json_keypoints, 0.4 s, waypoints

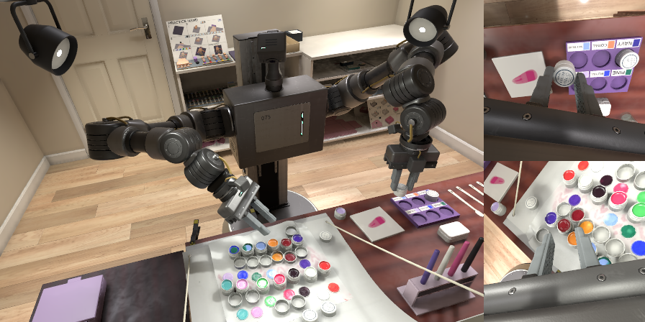R 545 -205 80, 41 58 -70, 73 -67 -13, 30. L 536 187 81, 0 -1 -100, 32 95 -1, 30. Base. Camera 1029 -355 623, -81 17 -57, 26 96 -8
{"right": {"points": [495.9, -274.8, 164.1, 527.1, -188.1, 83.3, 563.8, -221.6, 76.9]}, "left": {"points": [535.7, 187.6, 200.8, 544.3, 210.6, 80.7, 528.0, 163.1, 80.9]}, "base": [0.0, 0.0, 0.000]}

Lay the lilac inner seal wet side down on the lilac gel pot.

{"right": {"points": [560.9, -307.2, 187.6, 563.5, -266.3, 72.1, 593.1, -306.7, 69.3]}, "left": {"points": [542.8, 248.8, 198.3, 537.7, 257.6, 78.3, 548.6, 239.6, 78.3]}, "base": [-0.2, 0.0, 0.000]}
